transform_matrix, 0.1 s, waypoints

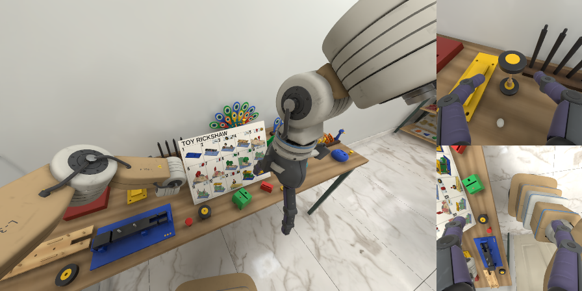R 269 -152 1090, 0 1 -100, -100 -9 0, 126, tips 0 -74 146, 0 74 147. L 577 228 885, 77 46 -45, 55 -83 10, 74, tips 0 46 146, 0 -45 147. Base. Head -7 41. Camera 104 -12 1402, 75 -9 -66, -12 -99 0
right matrix: 0.085 -0.996 0.003 0.269 -0.996 -0.085 0.007 -0.152 -0.007 -0.004 -1.000 1.090; gripper: 0.126; thumb: 0.000 -0.074 0.146; index: 0.000 0.074 0.147
left matrix: 0.326 0.553 0.767 0.577 0.322 -0.827 0.460 0.228 0.889 0.097 -0.447 0.885; gripper: 0.074; thumb: 0.000 0.046 0.146; index: 0.000 -0.045 0.147
base: 0.000 0.000 0.000
head: -0.124 0.714

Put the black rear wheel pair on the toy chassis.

right matrix: 0.080 -0.997 0.002 0.268 -0.997 -0.080 0.001 -0.151 -0.001 -0.002 -1.000 1.089
left matrix: 0.288 0.521 0.804 0.587 0.187 -0.854 0.486 0.225 0.939 0.011 -0.343 0.885; gripper: 0.075; index: 0.000 -0.046 0.147
